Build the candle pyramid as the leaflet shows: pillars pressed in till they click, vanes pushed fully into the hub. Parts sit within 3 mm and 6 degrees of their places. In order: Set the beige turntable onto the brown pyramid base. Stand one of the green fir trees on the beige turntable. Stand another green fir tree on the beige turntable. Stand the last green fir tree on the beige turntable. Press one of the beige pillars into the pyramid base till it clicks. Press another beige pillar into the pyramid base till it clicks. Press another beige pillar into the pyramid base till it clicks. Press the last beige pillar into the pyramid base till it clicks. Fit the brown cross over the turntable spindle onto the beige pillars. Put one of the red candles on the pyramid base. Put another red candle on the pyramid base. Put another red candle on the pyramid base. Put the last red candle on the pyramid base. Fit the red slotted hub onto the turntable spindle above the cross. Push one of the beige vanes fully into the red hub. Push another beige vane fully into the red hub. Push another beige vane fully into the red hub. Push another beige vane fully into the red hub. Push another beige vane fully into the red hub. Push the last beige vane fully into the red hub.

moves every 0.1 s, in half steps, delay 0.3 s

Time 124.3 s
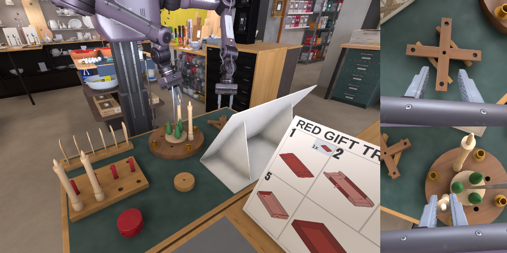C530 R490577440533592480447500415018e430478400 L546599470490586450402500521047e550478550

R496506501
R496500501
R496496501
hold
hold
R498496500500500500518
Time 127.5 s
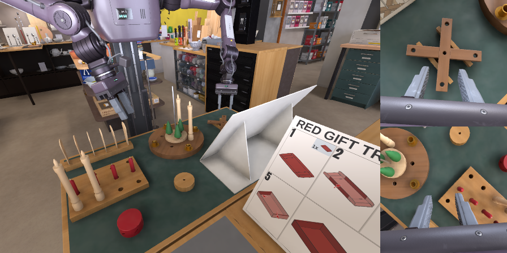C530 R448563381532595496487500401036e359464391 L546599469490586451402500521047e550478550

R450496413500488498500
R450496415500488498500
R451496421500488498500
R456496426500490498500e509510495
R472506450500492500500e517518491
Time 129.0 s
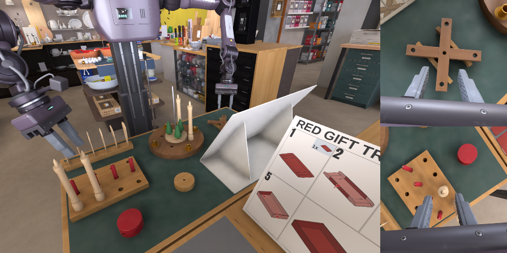C530 R430568345534594502505500400036e357467391 L546599469490586451402500521047e550478550

R509528503
R505514503498500498500
hold
hold
R498498500500500500464
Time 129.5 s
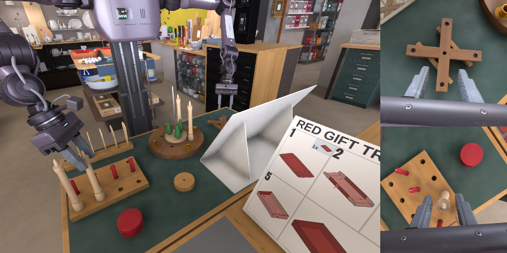C530 R434578345534594501505500400036e363472389 L546599469490586451402500521047e550478550

hold
hold
hold
hold
hold
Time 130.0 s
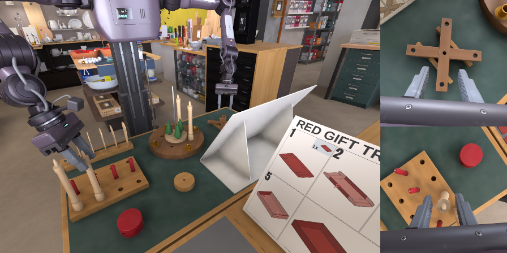C530 R434578345534594501505499400036e363472389 L546599469490586451402500521047e550478550

hold
hold
R498482502
R503464504
R519458515500498498500
R539464530502496498500
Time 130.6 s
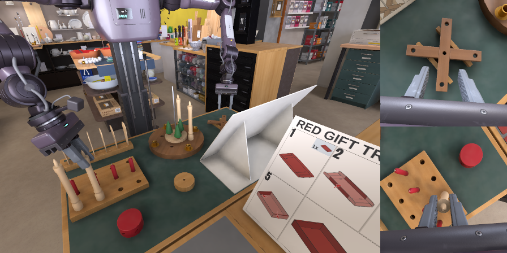C530 R434577345534594501505499400018e362472389 L546599469490586451402500521047e550478550

R557472544502492498500
R572478558499490496500
R573484566499490496500
R570488572501490496500e533496491
R564492575501492496500
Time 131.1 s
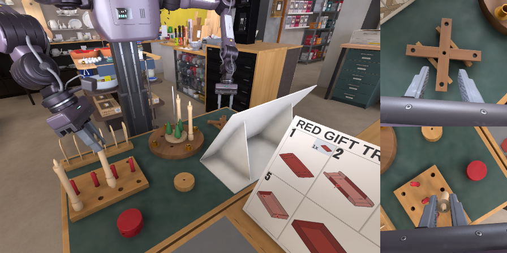C530 R446568354536593503511499401018e364469389 L546599469490586451402500521047e550478550

R561494578499492496500
R557496582500492498500
R553496583500492500500
R548496586500492500500
R544498588500494502500
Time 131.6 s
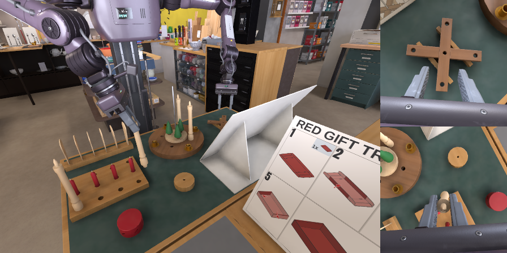C530 R463566372539592506518499402018e370469387 L546599469490586451402500521047e550478550

R540500589500494502500e556500495 Le501504496
R538502589499494504500
R533504582
R525510569499498504500
R513518543
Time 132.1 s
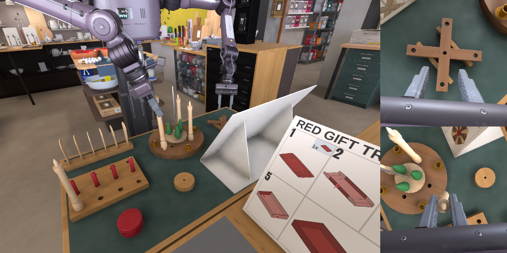C530 R478566398536593508525499403018e386470385 L546599469490586451402500521047e550478550

R504522516
R499516504
hold
hold
hold
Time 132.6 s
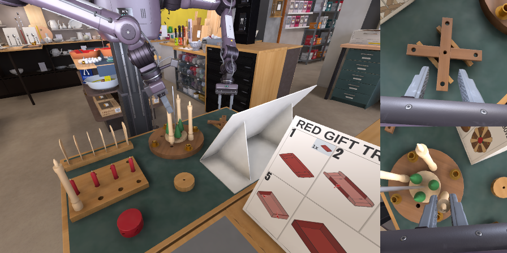C530 R483571409534594508526499403018e394473386 L546599469490586451402500521047e550478550

hold
R496500501
R496504499500500502500
R496508499
R498510500
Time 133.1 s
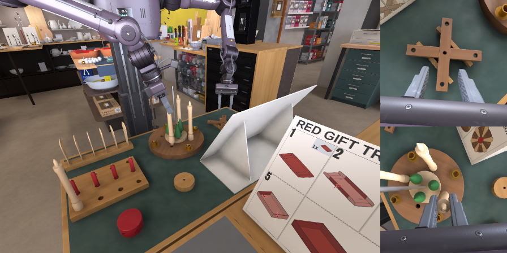C530 R483571409534594508526499403018e394473386 L546599469490586450402500521047e550478550

R498510502
R496510503
R496510501
R496510501
R496510501
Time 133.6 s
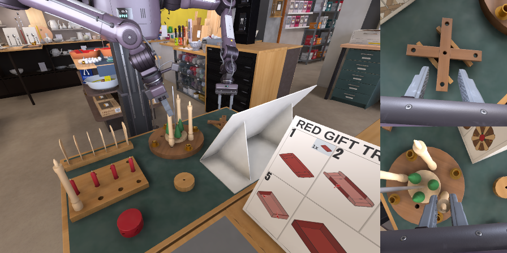C530 R483574409533594508526499403018e395474386 L546599469490586451402500521047e550478550

R498508500
R498508500
R496510501
R496512501
R494518501
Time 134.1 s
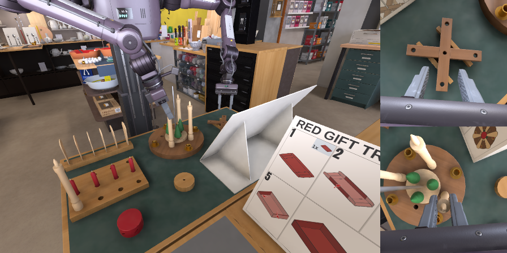C530 R483577408533594508526499403018e396476386 L546599469490586451402500521047e550478550

R494520501
R492520499
R494518501
R494514501
R494510501
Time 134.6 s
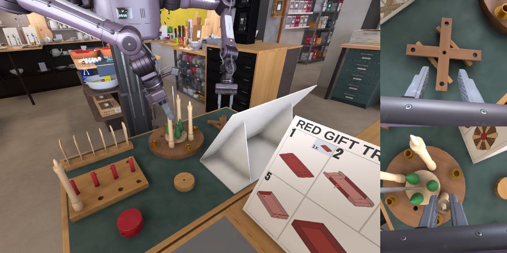C530 R483577408534594508526499403018e395477386 L546599470490586450402500521047e550478550

R494504501
R494500501
R496496501
hold
hold
R498496502500500500518
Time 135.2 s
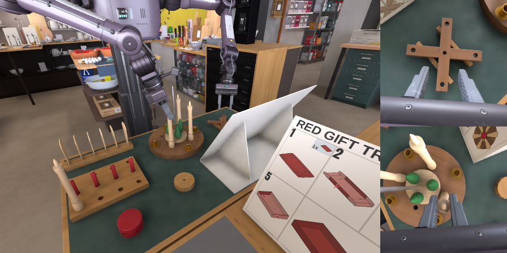C530 R483577408533594508526499403018e395476386 L546599469490586451402500521047e550478550

hold
hold
hold
hold
hold
R496498499
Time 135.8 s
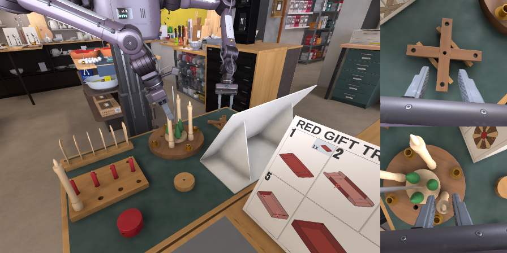C530 R483576409533594508526499403036e396476386 L546599469490586450402500521047e550478550

R491486497
R485468496
R474450492500502498500
R463442482
R449456459500506500500
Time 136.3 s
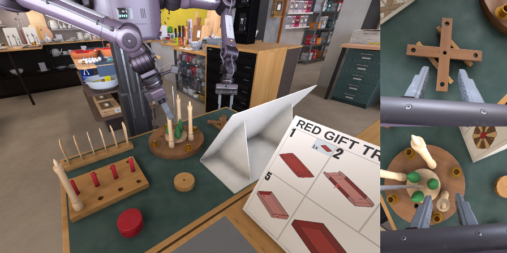C530 R482573408533594508526499403036e393474386 L546599469490586451402500521047e550478550

R438480437500510500500e434480502
R430496426500512500500e434484506
R429498422500512500500e435492510
R429496422500512500500
R429496424500512500500
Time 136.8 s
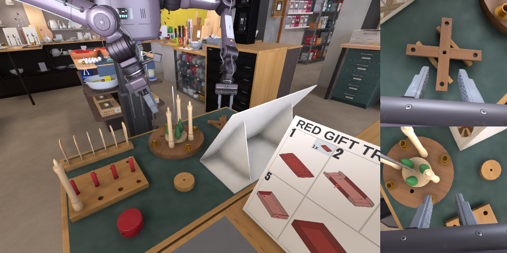C530 R467564395534594505519499402036e375467386 L546599469490586451402500521047e550478550

R429494424500512500500
R429496424500512502500
R429496424500512500500
R429496424500512500500
R429496424500512500500e472494513
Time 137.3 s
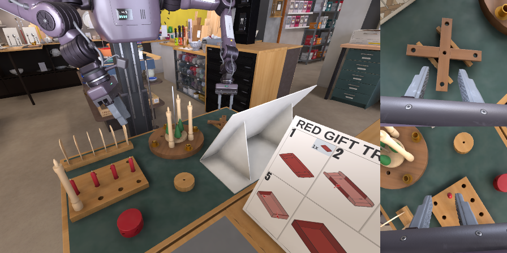C530 R448563373534594502507499400036e358467391 L546599469490586450402500521047e550479551

R432496426500512500500
R431496424500512500500
R430496426500512500500
R434494429500512500500
R439496435500510500500
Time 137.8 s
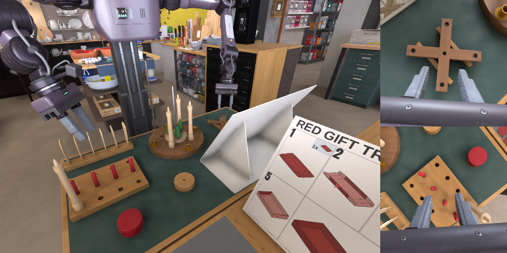C530 R428562352534594498496500400036e349467395 L546599469490586451402500521047e550478550

R461508456500508500500
R487520480
R501516494
hold
hold
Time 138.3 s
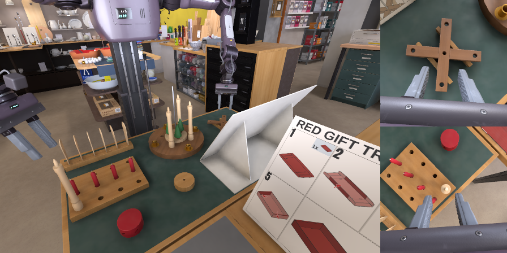C530 R416563338535594496488500401036e348468396 L546599469490586451402500521047e550478550

hold
hold
hold
R504516499
R512534498498500502500
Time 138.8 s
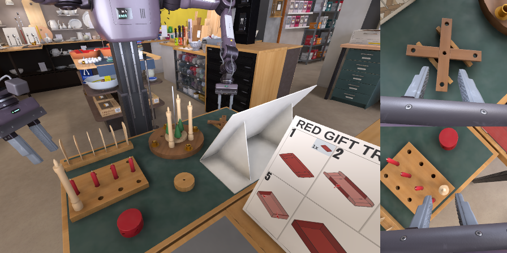C530 R416565337534594496488500401036e350468395 L546599469490586451402500521047e550478550

R514544500
R516542500
R512536502
R509528503
R504516501
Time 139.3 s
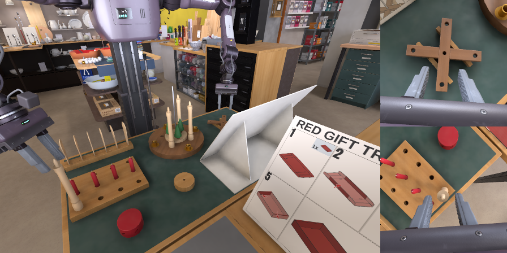C530 R419572336533594495488500401036e353470393 L546599469490586451402500521047e550478550

hold
hold
R498498502500500500464
hold
hold
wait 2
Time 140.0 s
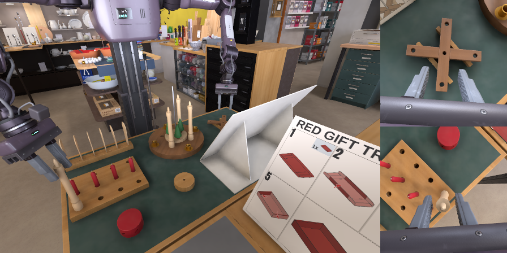C530 R421578336533594495488499401036e357473391 L546599469490586451402500521047e550478550

hold
hold
hold
R498480502
R501460506e494480501
R513446516500502498500e488474504
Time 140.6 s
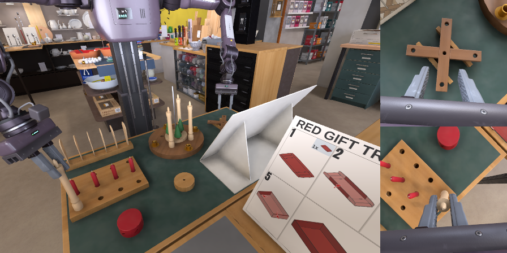C530 R421578336533594495488499401018e357473391 L546599469490586451402500521047e550478550

R525440533
R538436551499500496500
R546438564499502496500
R550444573499502496500
R551454581
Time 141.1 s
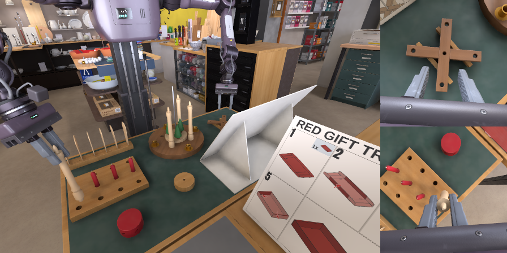C530 R424567340534594495487499401018e353468393 L546599469490586451402500521047e550478550

R548468588502502498500
R549480592501502496500
R545492594
R539504597e517496491
R537512597
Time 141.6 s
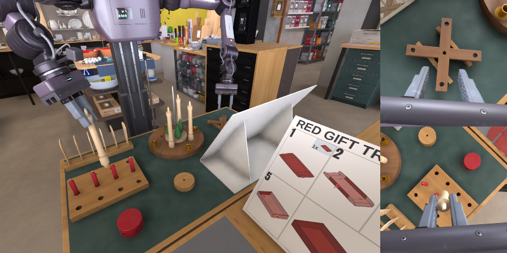C530 R439553362537593493485499401018e348466396 L546599469490586451402500521047e550478550

R537516597
R537522597500498502500
R537526595501498504500
R539526593
R539526593500498502500
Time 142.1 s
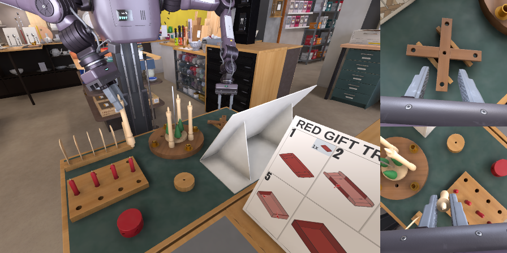C530 R451556389538592493485499401018e356467392 L546599469490586450402500521047e550479551

R541526593501498504500
R540524591501498504500
R538524585500498502500
R532524574500498502500e591516502
R519526546
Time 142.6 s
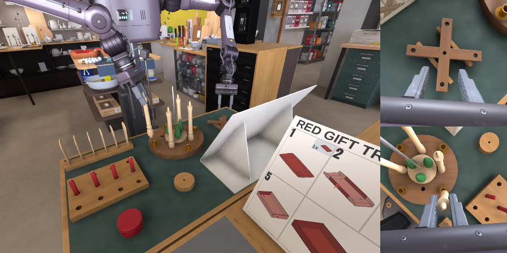C530 R463564415534594495486499401018e381471386 L546599469490586451402500521047e550479551

R505528517
R495518505
hold
hold
hold
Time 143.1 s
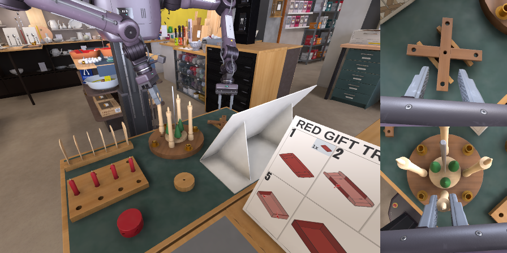C530 R470571428533594495487499401018e394475386 L546599470490586450402500521047e550478550

hold
R498502500
R498504500
R496506501
R496510501
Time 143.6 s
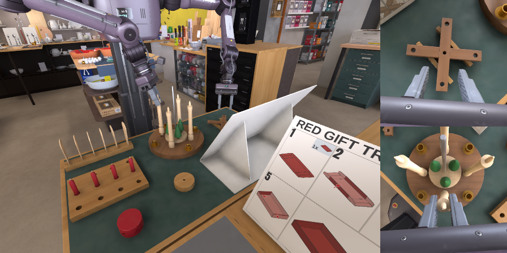C530 R470571428533594495487499401018e394476386 L546599469490586450402500521047e550478550

R496510501
R496510501
R498510500498500500500
R498510500
R496510501
